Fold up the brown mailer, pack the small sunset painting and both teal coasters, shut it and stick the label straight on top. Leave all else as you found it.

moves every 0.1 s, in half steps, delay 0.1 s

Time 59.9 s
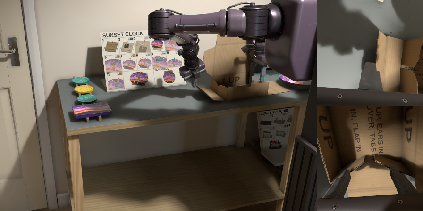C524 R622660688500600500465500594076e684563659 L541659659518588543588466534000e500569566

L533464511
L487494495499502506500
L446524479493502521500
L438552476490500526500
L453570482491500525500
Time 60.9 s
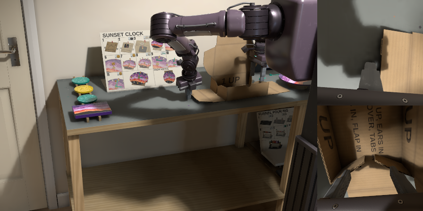C524 R622660688500600500465500594074e684563659 L534675656504592538592482535000e502573571

hold
L513498505
L525498509500498500500
L521488507501498494500
L511474504505500487500
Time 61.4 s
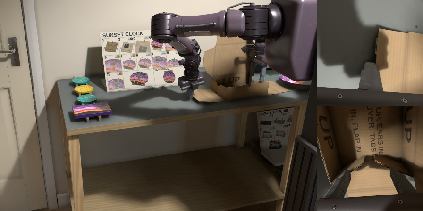C524 R622660688500600500465500594074e684563659 L536674657504592538592482536000e503573573

L514464503506502485500
L516460504505500487500
L519458506504500489500
L523458508504500489500
L528456511504500489500
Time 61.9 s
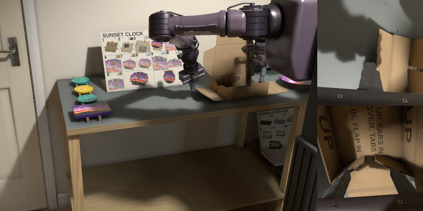C524 R622660688500600500465500594075e684563659 L540664658515589542589469534000e501571567

L534452512506500490540
L540452515505500491540e501488507
L542456519503500490540e504486518
L541462521502500492540
L541470521503500495540
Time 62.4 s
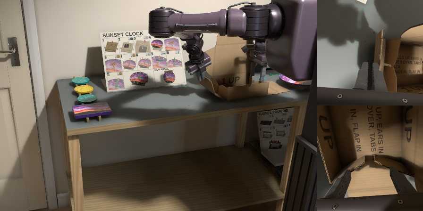C524 R622660688500600500465500594074e684563659 L549652662523586546585459533014e501568567

L539480520502500497538
L538486522502500497500
L536496522503500495500
L538506522502500492500
L541516521503500490500
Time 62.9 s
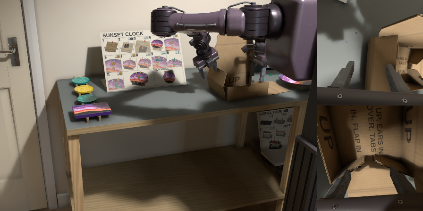C524 R622660688500600500465500594074e683563659 L559648668528584547583454532060e502568573

L546522521504500493500
L545530518503500495500e515516534
L542534515
L536536513497500505500
L531536510494500515500
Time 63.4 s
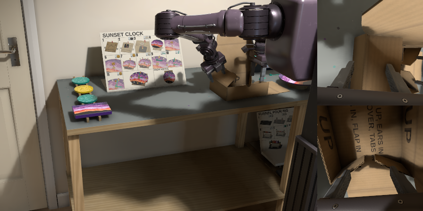C524 R622660688500600500465500594074e684563659 L571655673532581549581449531060e506573581

L523528508491500525500
L516520504487500532500
L508518502488500534500
L503520499487500536500e551490565
L497524498485500535500e556492564
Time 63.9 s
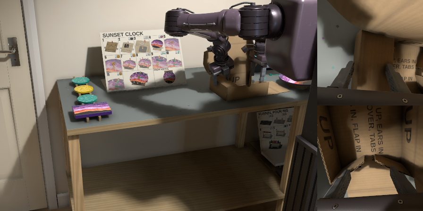C524 R622660688500600500465500594075e684563659 L575661675511591541590474534060e515574596

L493528496487500532492e555494556
L487532495490500526500e544500541
L483534493493500521460e534512526
L482532492496500511460e517516510
L482528492498500503460e503512499
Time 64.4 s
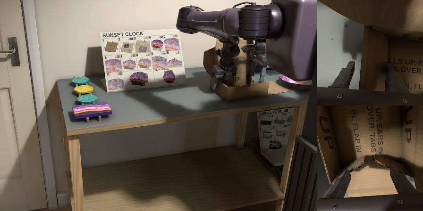C524 R622660688500600500465500594075e684563659 L573669674489594533593499536050e527573608

L487516495499500502468
L495506497
hold
L500500500500500500488
hold
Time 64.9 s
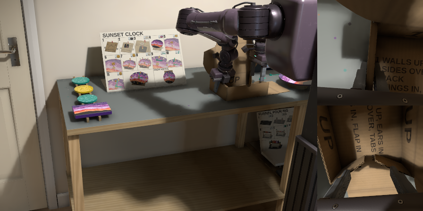C524 R622660688500600500465500594075e684563659 L570672673488594532593500536009e527575608

hold
L503494499
L503490499500500500497
L503490499500500500506
hold
hold
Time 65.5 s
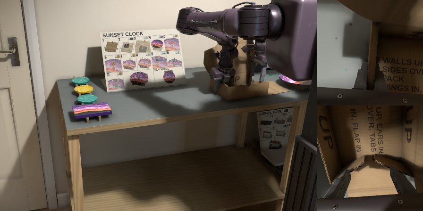C524 R622660689500600500465500594074e684563659 L570671673487594532593501536009e527574608

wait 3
L502498501501500498504
hold
L502502501
L502512501
L503518499
L503524499
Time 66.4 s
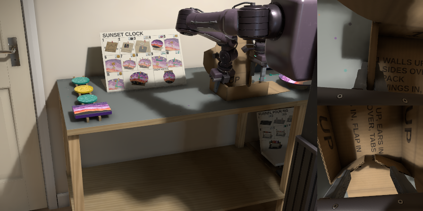C524 R622660688500600500465500594075e684563659 L570672673488594532593500536009e527575608

L503528499
hold
hold
hold
hold
L504530497
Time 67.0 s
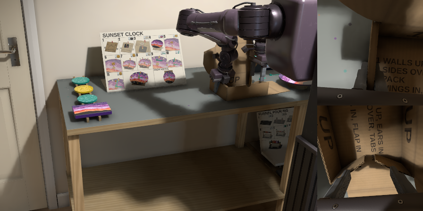C524 R622660688500600500465500594074e683563660 L570673673487594533593500536009e527576608

L504536497
hold
hold
hold
L504512497498500499510
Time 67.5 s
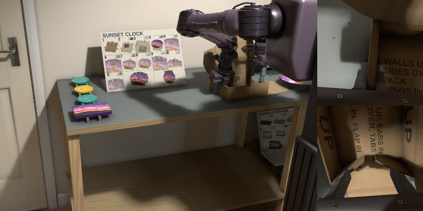C524 R622660688500600500465500594074e683563660 L570674673487594533593500536009e528576608

L504502497498500499505
L504500497
L504496497
L502484497
L499476497
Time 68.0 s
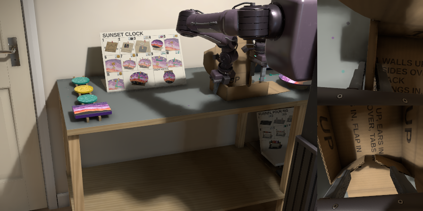C524 R622660688500600500465500594074e684563659 L571674673488594533593500536015e527576608

L499482497e499488502
L499492497e503490504
hold
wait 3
L498500499500500500486
hold
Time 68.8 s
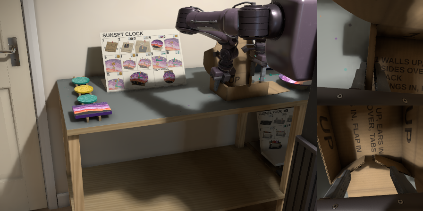C524 R622660688500600500465500594074e684563660 L571670673488594532593500536014e527574608

hold
hold
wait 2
L502504501
L502510501
L502518501
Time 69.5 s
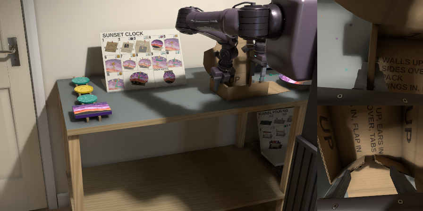C524 R622660688500600500465500594074e684563659 L570671673488594532593500536008e527574608

L502526501
L502532501
L500540500
L500544500
hold
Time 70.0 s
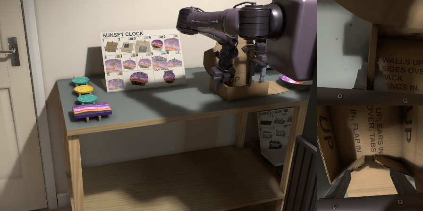C524 R622660688500600500465500594074e683563660 L570671673487594533593500536009e527575608

hold
hold
L501520498497500498521
L501500498
L503472499
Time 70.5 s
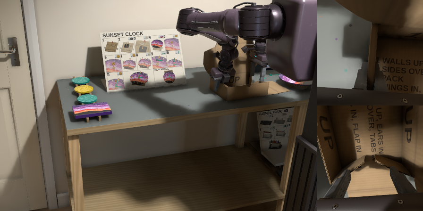C524 R622660688500600500465500594074e683563659 L570671673487593533593500536008e527575608

L503448499e493468501
L505454498e496472500
hold
hold
hold
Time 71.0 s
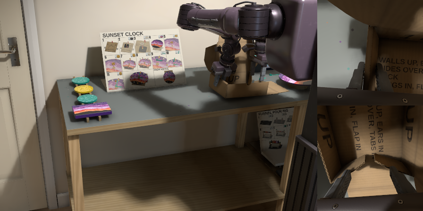C524 R621660689499600500465500594073e684562660 L571664673485593532593503536028e527570609

hold
hold
L498518503510500503492
L496532511521500507481
L494534515526500510500
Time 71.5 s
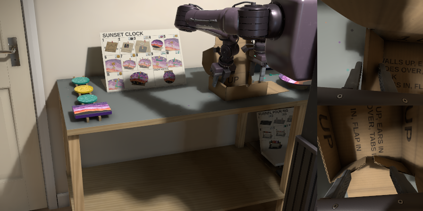C524 R621660689499600500465500594073e684563660 L570666674486592537593500536030e525571607

L493528517524500511478
L497518510515500506500
L499508502
L506500501
L506496501
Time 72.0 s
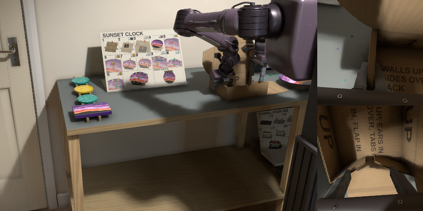C524 R621660689500600500465500594074e684563659 L568671677481585550593500536009e525575606

L506496501500500500497
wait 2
L506506501
L506514501
L507522499
L507532499
L507542499e514518508
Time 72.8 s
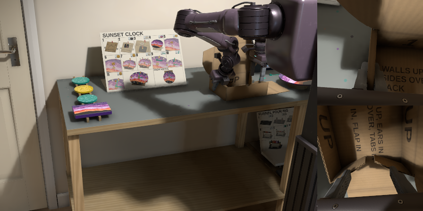C524 R621660689500600500465500594074e683563660 L568671677481584550593500536009e525576606

L507546499497500498506e514518508
L505542498e512514507
Le511516504
hold
L506532501503498499500
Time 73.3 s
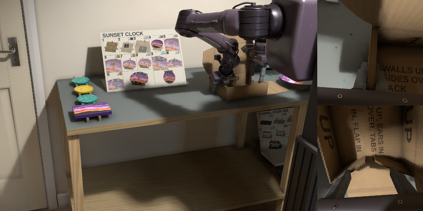C524 R621660688500600500465500594074e683563660 L568674676481585549594501535010e526576607

L506530501
hold
hold
R527516501
R546508508500502500500 L506528501
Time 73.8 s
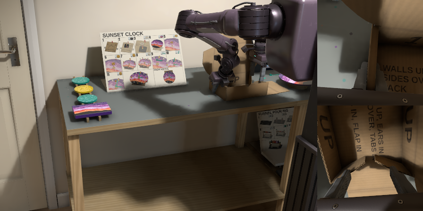C524 R621660688499600500465500594073e683563660 L568674676481585549593500536009e526577607

R551478503499510497500 L503516502502500501500
R538446494500520500460e538462494 L502504501500500500500
R530448496504530505460e546462492 L502498501
R534478496506534506460 L501496498
R536494497505536507500 L499494497
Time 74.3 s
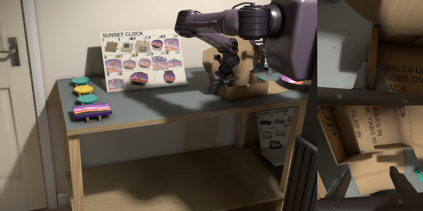C524 R632652689498600501483499598066e694557658 L569674677482586548594500535009e526576607

R535496499505536507460 L497494496
R534498501505536507460 L496494495502502501500
R532500500505536507466 L497496494
R531500502502536508500 L497498494500502500500
R531500502502536508500 L496498495
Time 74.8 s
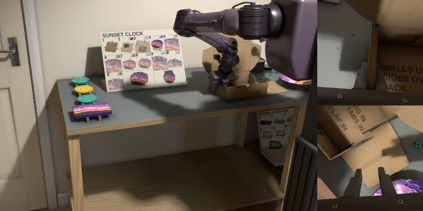C524 R642652690492599507518494598023e709559654 L568673676481585549594500535009e524576606

R531500502504536509500 L496498495
R528500504504536509500 L496498495501502498500
R526500503502536508500 L494498494
R522500501502536508500 L494498494500502500500
R520500505503534511500e527504485 L497498494
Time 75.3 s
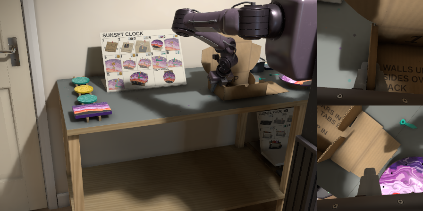C524 R650652691487598513551495586000e720562649 L566673675482585549594500533009e523575604

R519502506502534513500e525504484 L497498494
R518502505500536512500e519506487 L494500494501502498500
R514502503500534512500 L494500494
R510500506502534513500 L494498494
R513500505502534513500 L494498494
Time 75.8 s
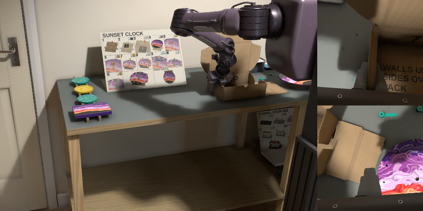C524 R654652694482596520577502564000e727563644 L565672674483585549595500532009e521574603

R512500507501534514500 L494498494500502500500
R512502507499534513500 L496498495
R512502507500534512500 L496498495
R510502506500532512500 L496498495501502498500
R505498503501520507500 L496498495
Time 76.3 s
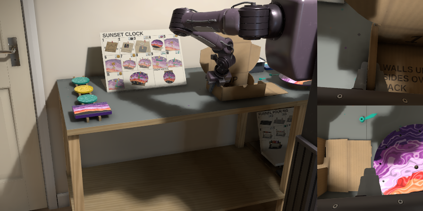C524 R658653696478594527593512535000e733566639 L564672674483585549595501531009e520574602

R501498498
hold
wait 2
R499498497
L500498496
R497496498 L498498495
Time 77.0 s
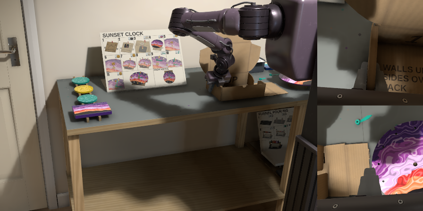C524 R659653697477593528594514530000e734566637 L564672673484585549595500530009e520574601

hold
hold
R499500497
L499498497
B501503500
B502511500
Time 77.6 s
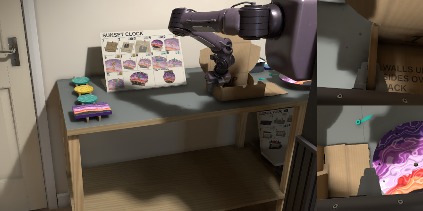C524 R658653697477593528594514530000e734566638 L563672673484585549595500530009e519574601

B503523500
B504535500
B506545501
B507552501
B508557500
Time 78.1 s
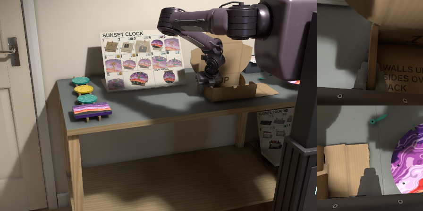C524 R644653694477593528594514530000e719566636 L549672670484585549595500530009e504574598

B509560500
B509561500
B508559501
B507555501
B506548501
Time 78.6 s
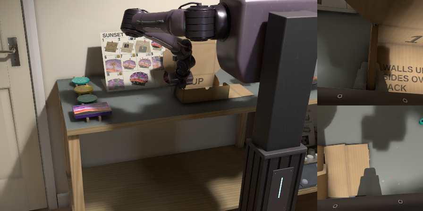C524 R610653689477593528594514530000e686566630 L515672665484585549595500530009e472574593

B505540500
B504530500
B503519500
hold
hold
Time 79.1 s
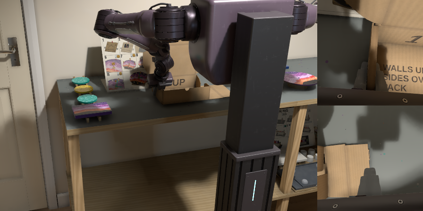C524 R589653685478593528594514530000e666566626 L495672661484585550595500531009e452574589

hold
hold
hold
hold
hold
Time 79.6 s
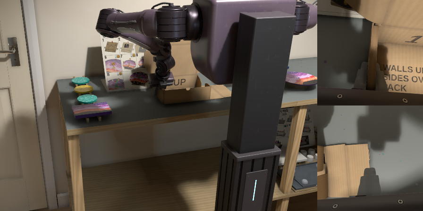C524 R591653685477593528594514530000e666566626 L496672661484585549595500531009e452574589

hold
hold
R504540497499500502500 L501504498502500497500
R504582497500500504500 L499510497502500492500
R499598497500500504500 L497512498503500490500
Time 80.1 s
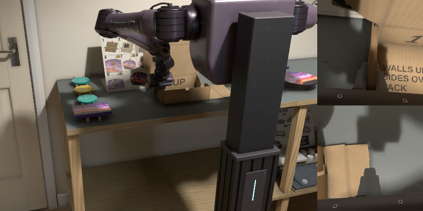C524 R590657685477593528594515530000e666567627 L496673661485585550595499531009e451574589

R494590494500500504500 L497510498503500490500
R494556494
L497508498
L497508498504500500500
hold
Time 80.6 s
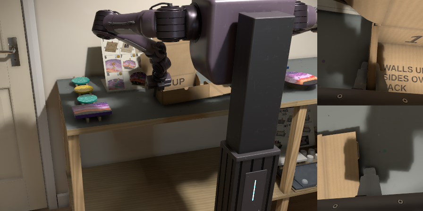C524 R590675685474593527594518530000e663574628 L495674661490586550595493531009e449574586

hold
hold
hold
R497498501
hold
hold
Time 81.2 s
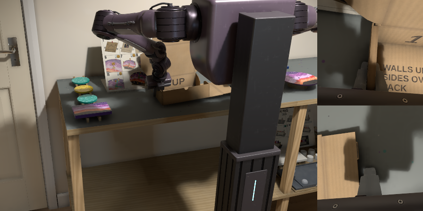C524 R590675685474593527594518530000e663574628 L495674661490586550595493531009e449575586

hold
R487498495
R479498493499500502500e486498513
R481488494496500507500 L497508496503500502500
R487474495495500513500 L499508497503500504500
R486464492496500516500 L499508497502502505500
